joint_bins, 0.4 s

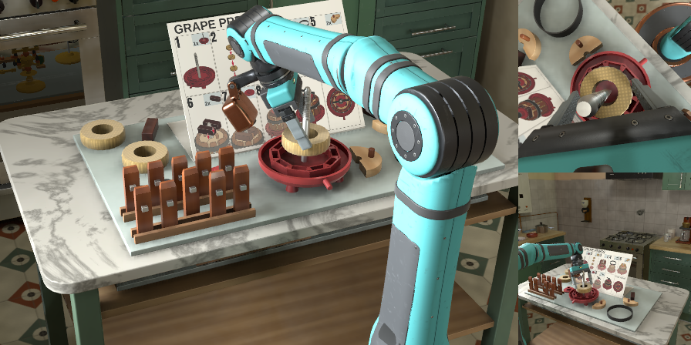R joints 8 -8 109 -24 93 -54, 506 -154 109, -29 -36 -89, -74 67 -3, 93. Camera -651 798 914, 69 -50 -52, -58 -81 1

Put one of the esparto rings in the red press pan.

128 129 136 128 120 131 190
